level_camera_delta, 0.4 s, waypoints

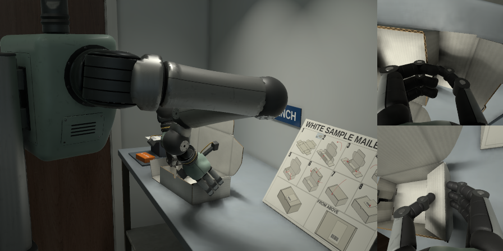R 67 447 1221, 44 71 55, 52 29 -80, 25, tips 0 -19 141, 23 21 144, 0 24 145, -23 27 145. L -50 474 1424, 15 96 -22, -50 27 82, 0, tips 0 0 145, 23 -11 109, 0 -11 108, -23 -10 108. Base. Camera 1391, 0 21 98, 100 0 0

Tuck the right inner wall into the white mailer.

R500517500479501486475t500513497i500488499m500485497r500485498 L497513500501500503500t500501500i500500502m500500500r500499506 B500500500
